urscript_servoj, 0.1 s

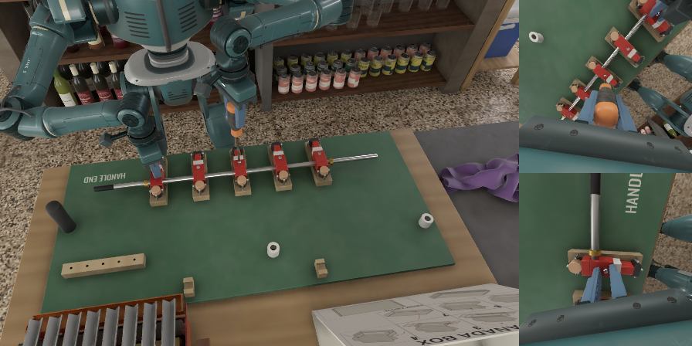R joints 60 32 -68 110 -112 102 153, 407 -106 890, 0 1 -100, -99 -14 0, 16. L joints 100 33 -87 103 -80 96 -2, 437 108 1044, 0 0 -100, -95 -31 0, 29. Torso joints 392. Base. Camera 1068 -27 1655, -59 18 -79, 29 96 0
servoj([1.0532, 0.5622, -1.1839, 1.9192, -1.9516, 1.7857, 2.6622]) # right
rq_move(218) # right
servoj([1.7511, 0.5800, -1.5255, 1.7893, -1.3941, 1.6743, -0.0325]) # left
rq_move(188) # left
set_torso([0.392])
set_base([0.000, 0.000, 0.0000])

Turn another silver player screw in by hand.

servoj([1.0984, 0.5757, -1.2352, 1.9195, -1.9159, 1.7515, 2.1810]) # right
rq_move(202) # right
servoj([1.7678, 0.5765, -1.5472, 1.7839, -1.3850, 1.6617, 0.5040]) # left
rq_move(255) # left
set_base([0.000, 0.000, -0.0001])
